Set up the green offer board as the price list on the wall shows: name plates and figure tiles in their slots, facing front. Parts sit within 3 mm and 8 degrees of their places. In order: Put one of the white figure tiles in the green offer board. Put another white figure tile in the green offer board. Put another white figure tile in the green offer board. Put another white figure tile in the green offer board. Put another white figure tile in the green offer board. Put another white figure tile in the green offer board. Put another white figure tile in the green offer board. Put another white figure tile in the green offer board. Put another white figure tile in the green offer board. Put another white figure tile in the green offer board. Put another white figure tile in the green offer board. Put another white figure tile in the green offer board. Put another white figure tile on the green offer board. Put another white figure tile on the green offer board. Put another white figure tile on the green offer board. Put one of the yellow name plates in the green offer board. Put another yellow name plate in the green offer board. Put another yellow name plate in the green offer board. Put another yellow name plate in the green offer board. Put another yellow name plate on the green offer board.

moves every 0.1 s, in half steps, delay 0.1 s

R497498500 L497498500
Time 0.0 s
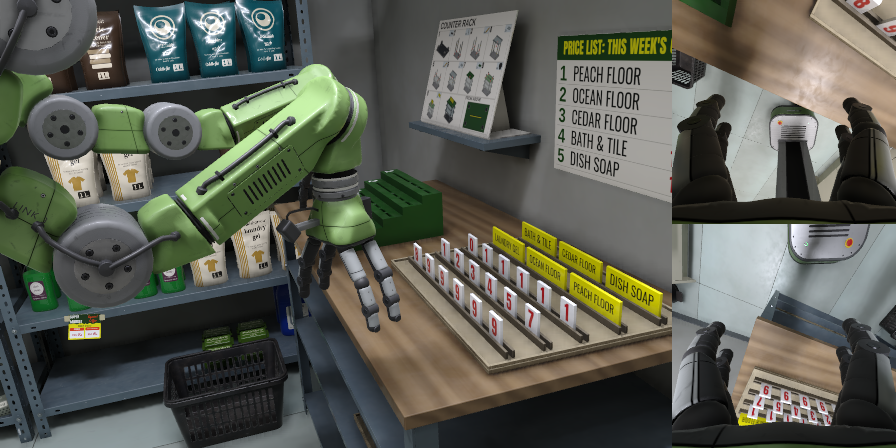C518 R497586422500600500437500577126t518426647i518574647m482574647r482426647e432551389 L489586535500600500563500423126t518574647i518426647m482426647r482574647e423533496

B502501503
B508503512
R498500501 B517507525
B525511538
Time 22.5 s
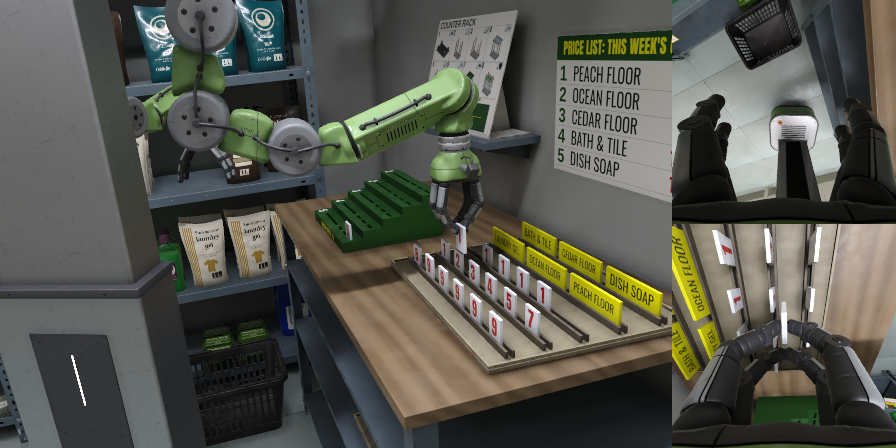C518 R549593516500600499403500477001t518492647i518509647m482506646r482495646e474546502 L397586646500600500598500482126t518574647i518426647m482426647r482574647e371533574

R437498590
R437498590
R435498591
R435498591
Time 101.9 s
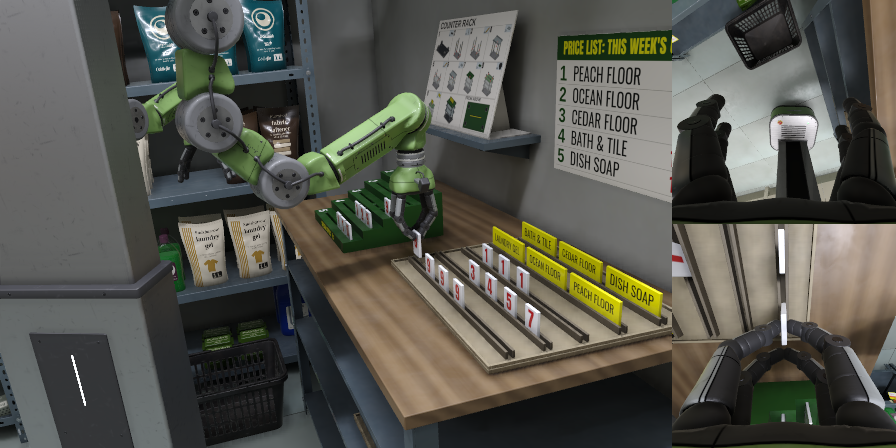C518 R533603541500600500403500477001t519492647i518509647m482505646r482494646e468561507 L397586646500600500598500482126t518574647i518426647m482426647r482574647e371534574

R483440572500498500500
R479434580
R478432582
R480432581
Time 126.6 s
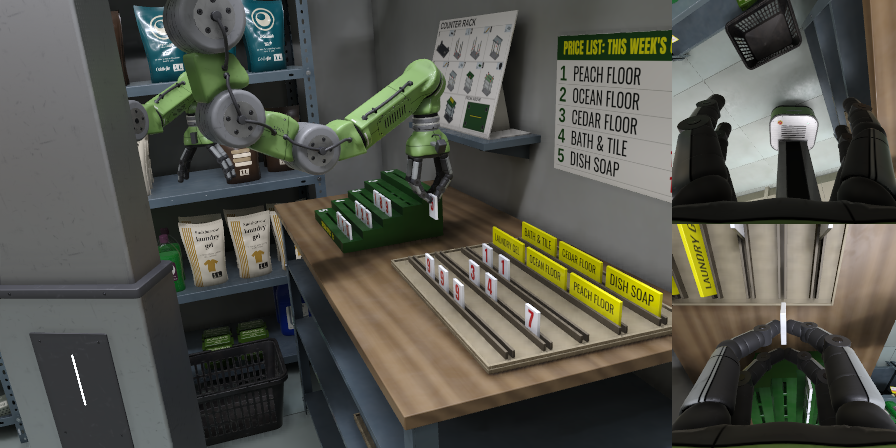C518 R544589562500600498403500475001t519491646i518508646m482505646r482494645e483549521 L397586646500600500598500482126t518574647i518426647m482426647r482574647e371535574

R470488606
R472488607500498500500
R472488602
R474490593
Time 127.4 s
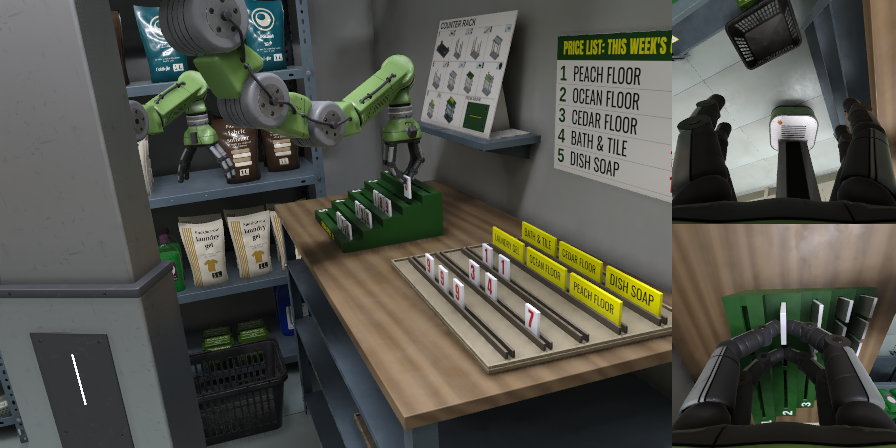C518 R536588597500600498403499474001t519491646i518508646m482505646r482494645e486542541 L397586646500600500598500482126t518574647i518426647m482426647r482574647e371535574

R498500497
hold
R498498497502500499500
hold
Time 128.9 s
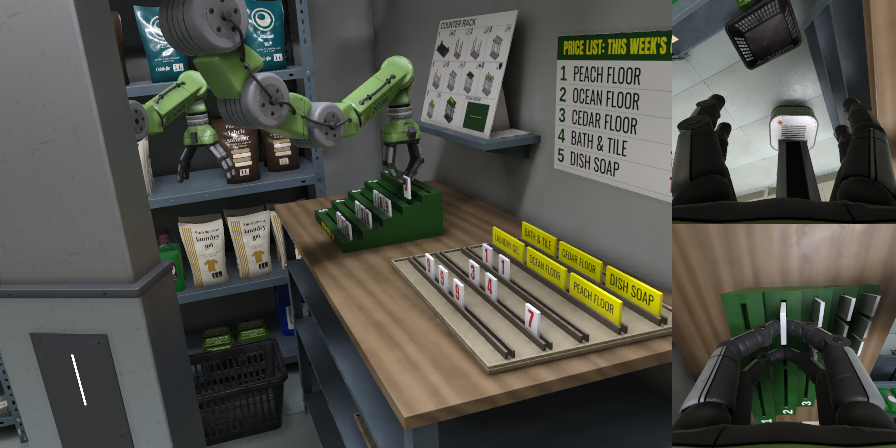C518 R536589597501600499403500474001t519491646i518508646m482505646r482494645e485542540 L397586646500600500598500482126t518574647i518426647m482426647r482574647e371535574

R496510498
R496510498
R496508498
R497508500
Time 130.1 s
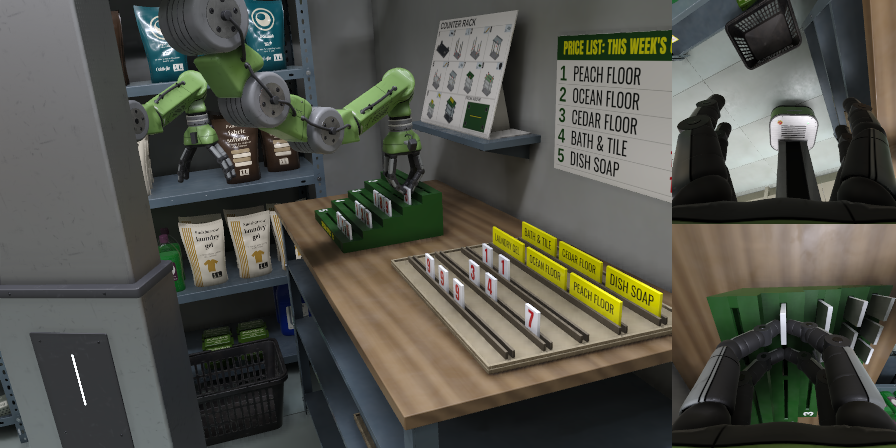C518 R535595597501600499403500474001t519491646i518508646m482505646r482494645e485545540 L397586646500600500598500482126t518574647i518426647m482426647r482574647e371535574

Rt500507497i500490496m500492496r500508496
R499500498t500502499i500498499m500498499r500502499
R499498498t500499500i500501500m500501500r500499500
R498498497t500498500i500501500m500501500r500499500
R498496497t500498500i500501500m500502500r500498500
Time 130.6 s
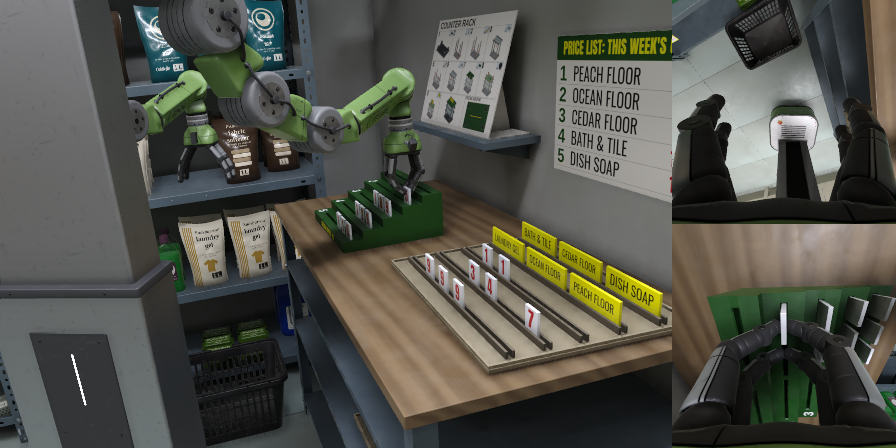C518 R536595597501600499403500474004t519490647i518510647m482507646r482492646e485545540 L397586646500600500598500482126t518574647i518426647m482426647r482574647e371535574

R498492497t500497500i500502500m500502500r500498500
R498472497t500494500i500506500m500508500r500493500
R497454492t500495500m500508500r500493500
R500454463
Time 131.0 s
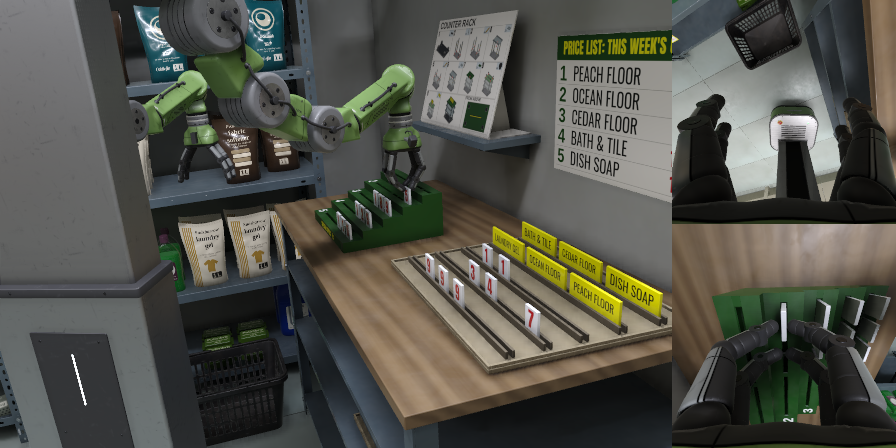C518 R536590596501600499403500474014t519484647i518514647m482512646r482487646e485543540 L397586646500600500598500482126t518574647i518426647m482426647r482574647e371535574

R503468429r500496501
R504490403501502502500m500502501
R504510393
R504520390
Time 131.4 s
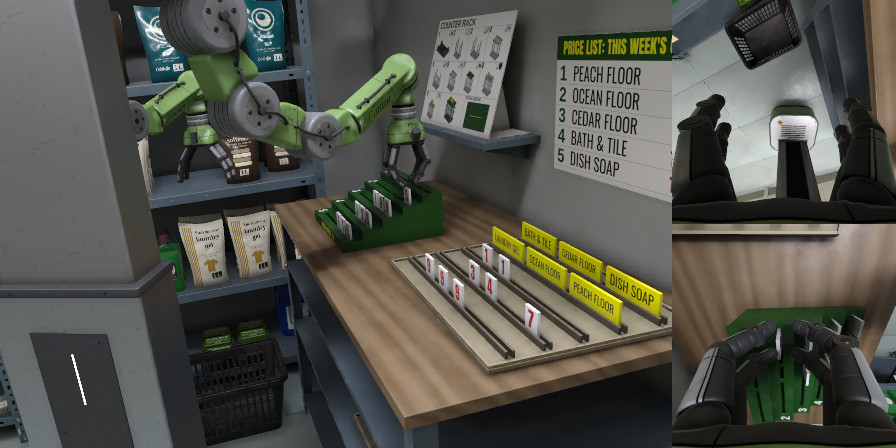C518 R537588578501600500403501475017t519484647i518516647m482516647r482484647e482548528 L397586646500600500598500482126t518574647i518426647m482426647r482574647e371535574

R506520389
R507520391
R506522392498502501500
R504522390
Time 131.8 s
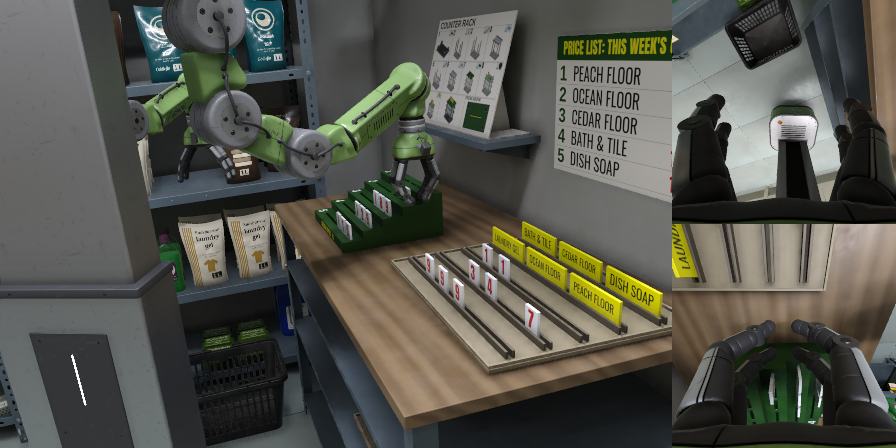C518 R539592555500600500403500475017t519484647i518516647m482517647r482484647e477553515 L397586646500600500598500482126t518574647i518426647m482426647r482574647e371535574

R504520390
R506520392
R506520392499502498500
R506520392
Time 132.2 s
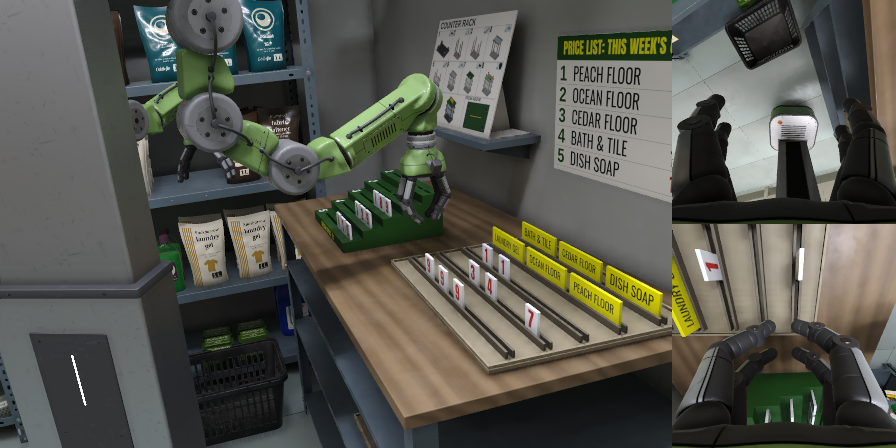C518 R540597532500600500403500476017t519484647i518516647m482517647r482484647e471557505 L397586646500600500598500482126t518574647i518426647m482426647r482574647e371535574

R506520392
R505518398498500501500
R503518406498502501500
R503518429
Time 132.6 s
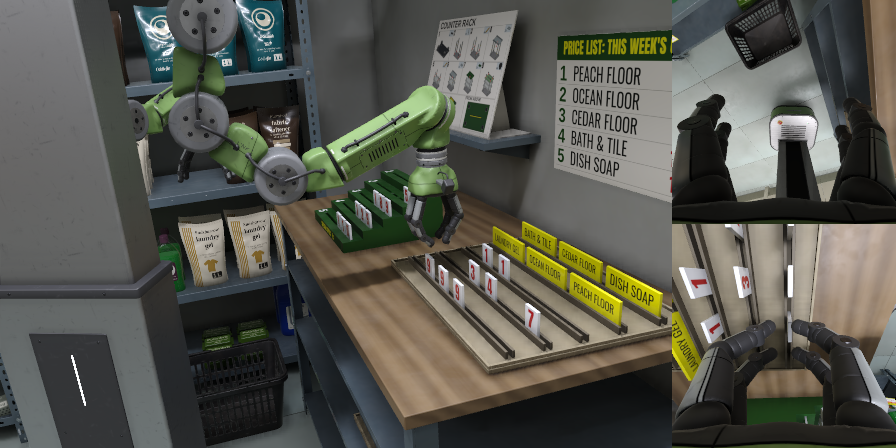C518 R542601511500600501403500477017t519484647i518516647m482517647r482484647e468559499 L397586646500600500598500482126t518574647i518426647m482426647r482574647e371534574

R501518454
R499512478
hold
hold
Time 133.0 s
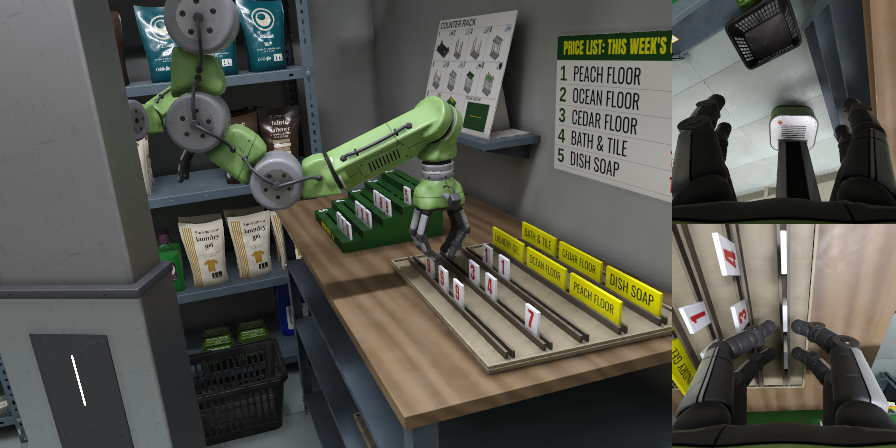C518 R542604505500600500403500477017t519484647i518516647m482517647r482484647e468560497 L397586646500600500598500482126t518574647i518426647m482426647r482574647e371534574

hold
R499498498
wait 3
R497500500
hold
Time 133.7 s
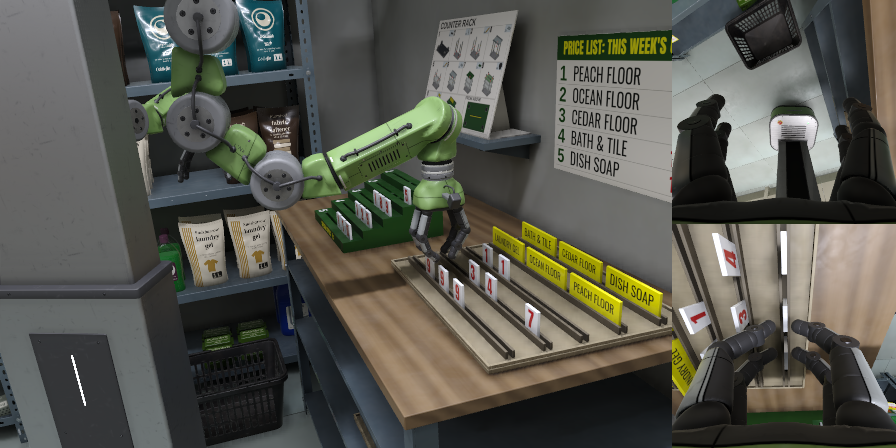C518 R542604505500600500403500477017t519484647i518516647m482517647r482484647e468560497 L397586646500600500598500482126t518574647i518426647m482426647r482574647e371534574

hold
hold
R496506498
R494514499502500499500
R496524498
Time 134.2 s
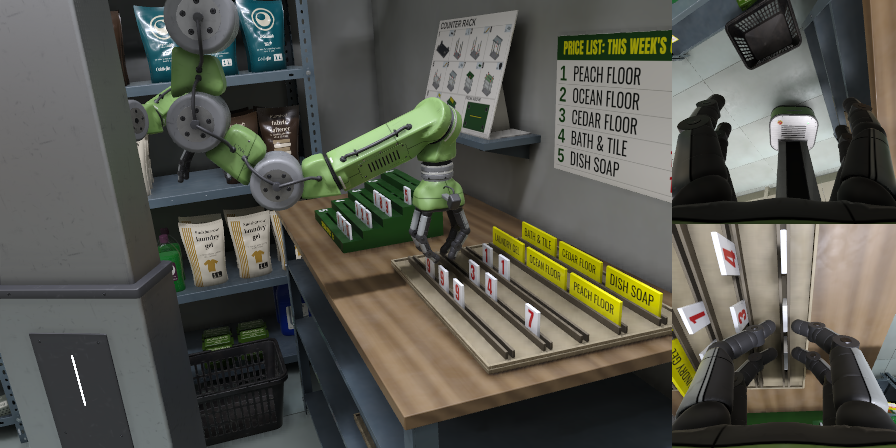C518 R542606505500600500403500477017t519484647i518516647m482517647r482484647e467560497 L397586646500600500598500482126t518574647i518426647m482426647r482574647e371534574

R496532498t500503500i500497500m500496500r500503500
R497528500t500505500i500494500m500494500r500505500
R497516500t500505500r500505500
R499506498t500505500i500494500m500494500r500505500
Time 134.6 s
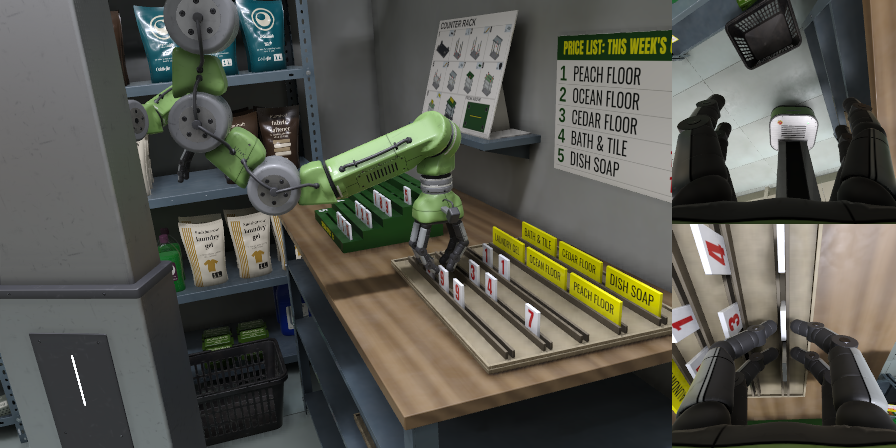C518 R542612505500600500403500477010t519487647i518513647m482513647r482487647e466562497 L397586646500600500598500482126t518574647i518426647m482426647r482574647e371534574

R498502497t500505500i500494500m500494500r500505500
Rt500505500i500494500m500494500r500505500
Rt500500499i500499500m500495500r500506500
Rt500503498i500494497m500496498r500503498
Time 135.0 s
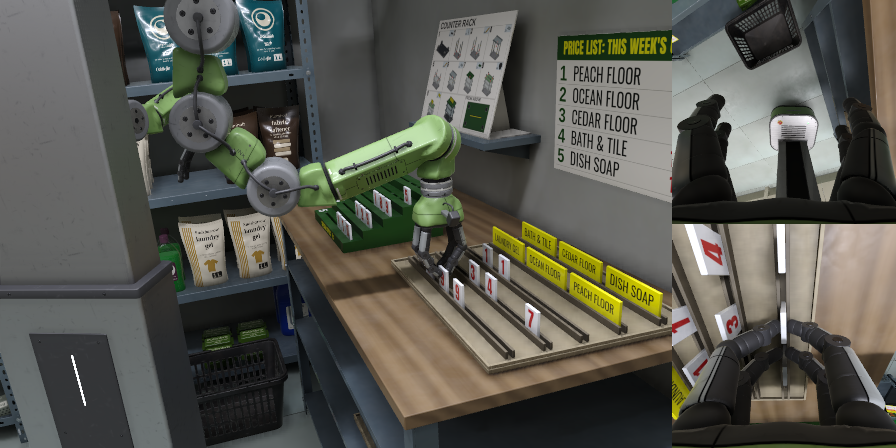C518 R542612505500600500403500477003t519491647i518509648m482507647r482492647e466562497 L397586646500600500598500482126t518574647i518426647m482426647r482574647e371534574

Rt500507496i500489494m500491495r500508495
Rt500512495i500484492m500486492r500513492
R499496498m500486492r500514493
R499488498m500487493
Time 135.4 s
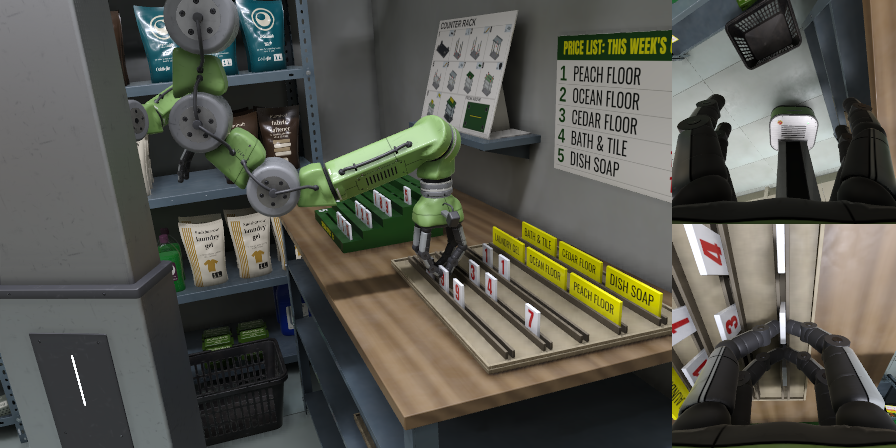C518 R542612505500600500403500477001t519491646i518508647m482505646r482493645e466562497 L397586646500600500598500482126t518574647i518426647m482426647r482574647e371534574

R497478500i500484493
R497466500
R499458498
R499470498
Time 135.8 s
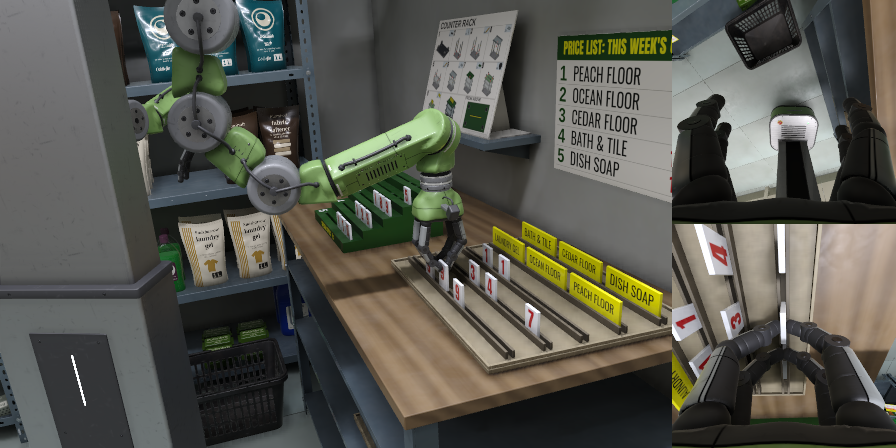C518 R542607505500600500403501477001t519491646i518508647m482504646r482493645e467561497 L397586646500600500598500482126t518574647i518426647m482426647r482574647e371534574

hold
hold
hold
R497474502
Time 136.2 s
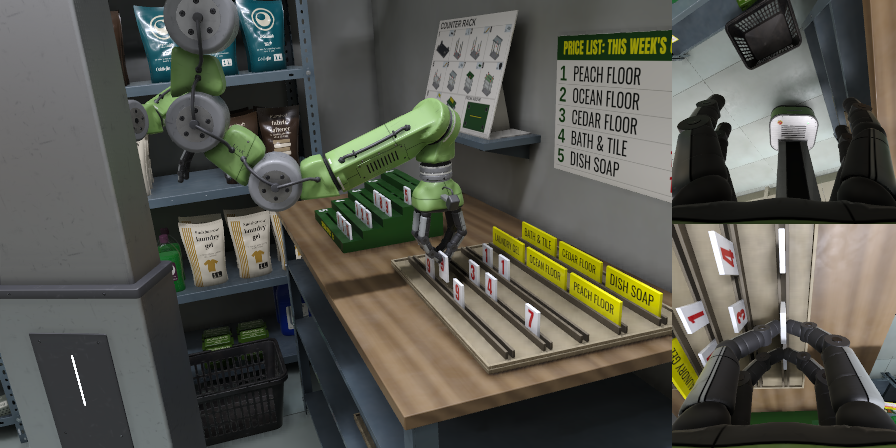C518 R542605505500600500403500477001t519491646i518508647m482504646r482493645e467560497 L397586646500600500598500482126t518574647i518426647m482426647r482574647e371534574

R495450511
R495432531
R493428555
R492432575
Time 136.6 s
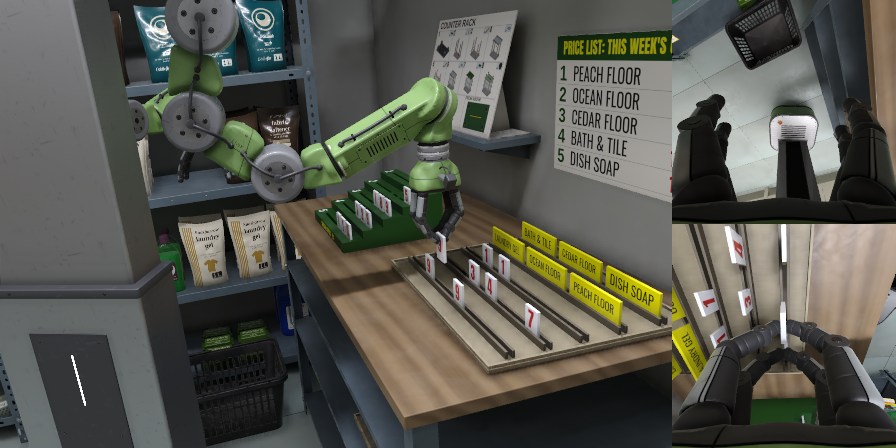C518 R541592511501600500403501477001t519491646i518508647m482504646r482493645e469554499 L397586646500600500598500482126t518574647i518426647m482426647r482574647e371534574

R490442589
R489452597501498502500
R489458600
R489460600
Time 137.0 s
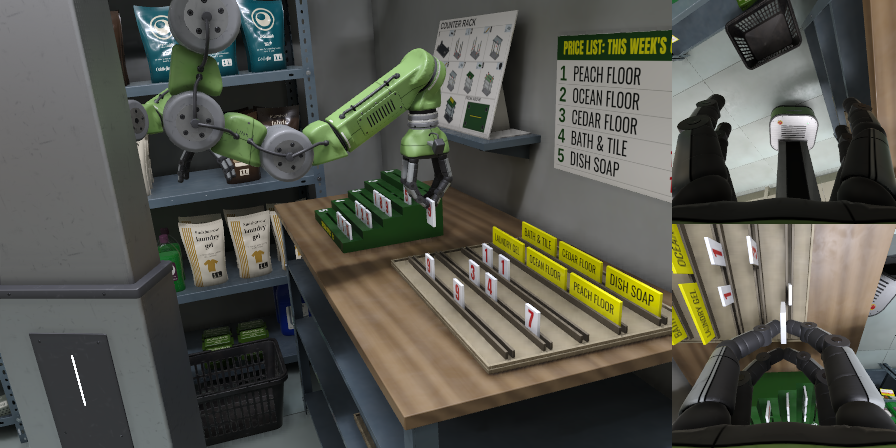C518 R539581532500600500403500476001t519491646i518508647m482504646r482493645e472547506 L397586646500600500598500482126t518574647i518426647m482426647r482574647e371534574

R489462600500500500500
R489462600
R490462601
R490462601503498500500
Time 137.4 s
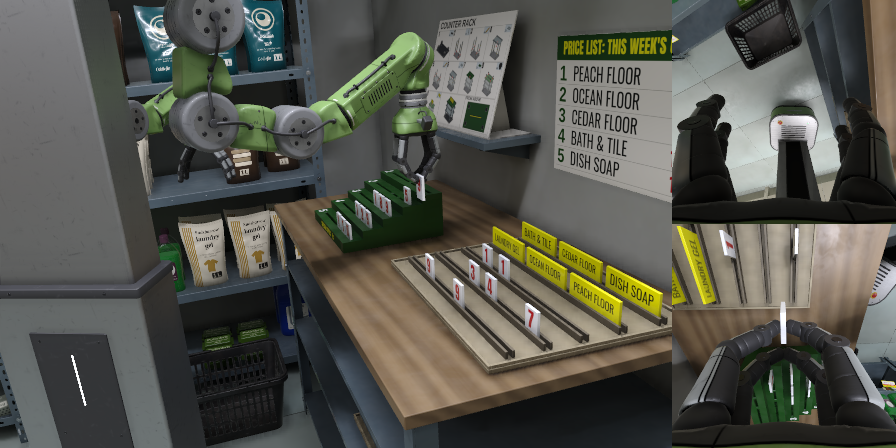C518 R537574554500600499403500476001t519491646i518508647m482504646r482493645e477539515 L397586646500600500598500482126t518574647i518426647m482426647r482574647e371535574

R489462600
R487464601
R488468603
R489478604500498500500
